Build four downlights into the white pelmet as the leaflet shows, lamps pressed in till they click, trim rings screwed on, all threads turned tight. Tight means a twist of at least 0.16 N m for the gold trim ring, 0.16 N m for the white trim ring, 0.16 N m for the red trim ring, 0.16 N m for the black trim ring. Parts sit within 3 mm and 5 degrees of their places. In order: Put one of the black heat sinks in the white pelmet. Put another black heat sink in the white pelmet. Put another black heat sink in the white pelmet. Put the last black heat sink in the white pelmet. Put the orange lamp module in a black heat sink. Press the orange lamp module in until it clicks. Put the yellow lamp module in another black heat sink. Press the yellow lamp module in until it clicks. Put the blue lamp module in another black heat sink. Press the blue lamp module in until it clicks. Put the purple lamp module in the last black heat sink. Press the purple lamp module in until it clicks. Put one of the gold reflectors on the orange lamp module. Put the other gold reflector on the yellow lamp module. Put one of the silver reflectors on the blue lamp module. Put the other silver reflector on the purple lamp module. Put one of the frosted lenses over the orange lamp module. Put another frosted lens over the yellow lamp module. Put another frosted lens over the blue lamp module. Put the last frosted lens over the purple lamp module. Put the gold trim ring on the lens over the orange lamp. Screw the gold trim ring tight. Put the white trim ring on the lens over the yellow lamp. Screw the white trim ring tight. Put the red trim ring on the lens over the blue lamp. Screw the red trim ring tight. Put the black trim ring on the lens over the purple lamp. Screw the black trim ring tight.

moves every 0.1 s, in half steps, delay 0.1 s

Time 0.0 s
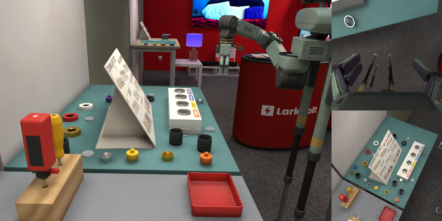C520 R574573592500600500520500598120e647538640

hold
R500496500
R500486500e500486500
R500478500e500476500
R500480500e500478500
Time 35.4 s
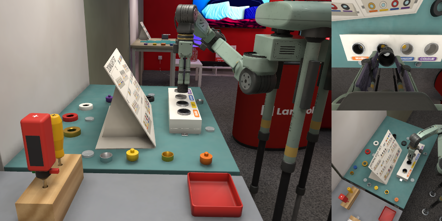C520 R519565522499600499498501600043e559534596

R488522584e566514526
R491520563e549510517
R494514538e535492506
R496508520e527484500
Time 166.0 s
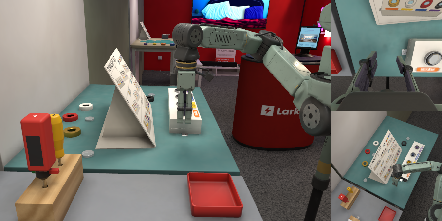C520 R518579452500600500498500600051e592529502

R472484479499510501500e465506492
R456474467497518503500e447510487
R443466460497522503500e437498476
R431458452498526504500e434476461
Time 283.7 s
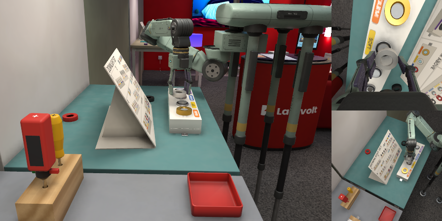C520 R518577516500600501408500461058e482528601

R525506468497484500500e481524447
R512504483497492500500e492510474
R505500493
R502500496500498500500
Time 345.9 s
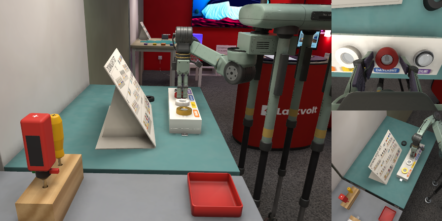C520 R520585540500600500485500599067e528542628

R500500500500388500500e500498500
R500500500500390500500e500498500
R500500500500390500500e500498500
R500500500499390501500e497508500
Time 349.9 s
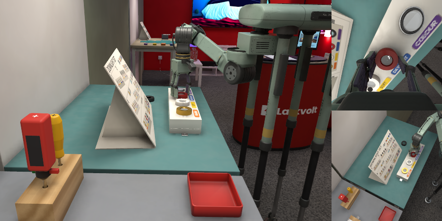C520 R519586540500600500589500545058e536529629

R503500497499504499500
hold
R500500500500500500500
hold
hold
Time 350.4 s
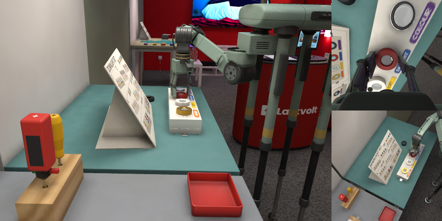C520 R519586540500600500594500534058e535530629

hold
R501500499500492500510
R502500496500480500509
R501500499499446499500
R500500500500410500500
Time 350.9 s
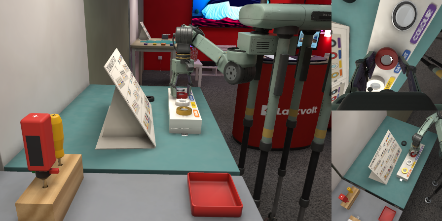C520 R520586540500600500592500540064e535531629

R500500500500390500500
R501500499500388500500e479534495
R500500500500386500500e492514497
R500500500501388501500e499498499
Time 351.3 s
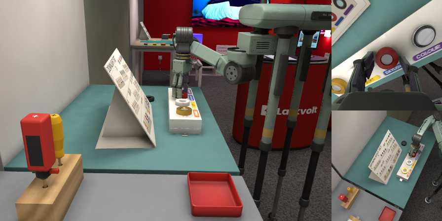C520 R520586540500600499544501590067e529542628

R500500500500384500500e503494500
R500500500500386500500e499502499
R500500500500388500500e497504500
R500500500500386500500e501494499
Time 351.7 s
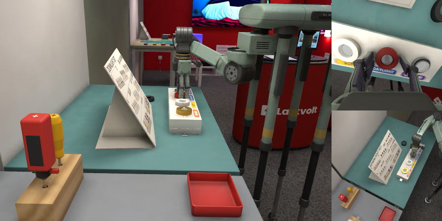C520 R520586540500600500465500594067e529542628

R500500500500388500500e500500500
R500500500500384500500e499502499
R499500499500384500500e501496501
R500500500500386500500e500498500
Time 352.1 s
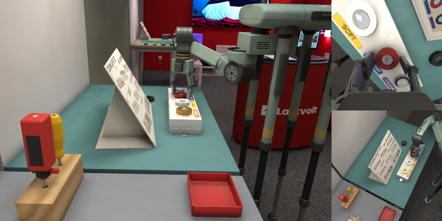C520 R520586540500600500408500539067e528543628

R500500500500388500500e497504500
R500500500499386501500e504496502
R500500500499386501500e501502501
R501500501500384500500e500502500
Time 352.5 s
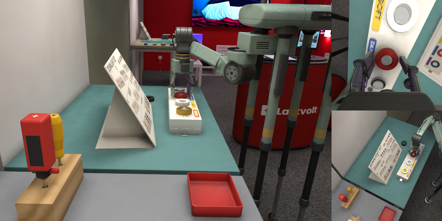C520 R519586540500600500408500460067e528542628

R500500500500388500500e503494500
R499500499500392500486e497500497
R500500500500422500500e499500499
R500500500500452500500e507490505
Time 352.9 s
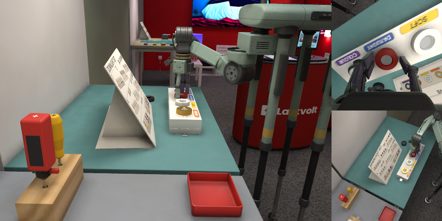C520 R520586540500600500466500406066e528542628

R500500500499480501500
R500500500499494501500
hold
R500500500500500500492
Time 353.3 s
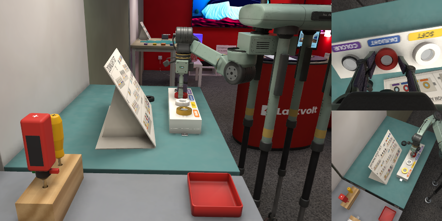C520 R520586540500600500487500401058e529541628

R500500500500506500500
R500500500500540500500e515474505
R500500500500578500500
R500500500500598500500e535442503
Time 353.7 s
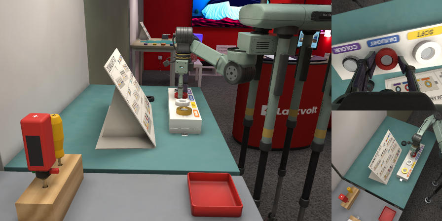C520 R520586540500600500476500403058e530539628

R500500500500602500500e521468502
R500500500500600500500e503498500
R500500500500602500500e500500500
R500500500500604500500e499504501
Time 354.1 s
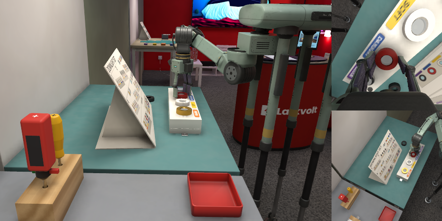C520 R519586540500600500419500441058e534532629

R500500500500600500500e501498501
R501500501500600500500e501500501
R501500501500602500500e500500500
R501500501500602500500e499504501
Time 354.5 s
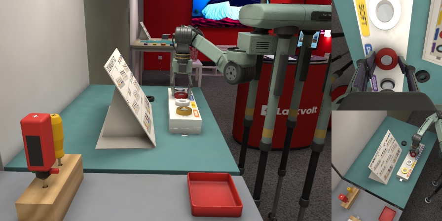C520 R519586540500600500401500511058e534532629

R503500500500600500500e497504500
R503500500500600500500e497506500
R503500500500598500500e501498499
R503500500500578500500
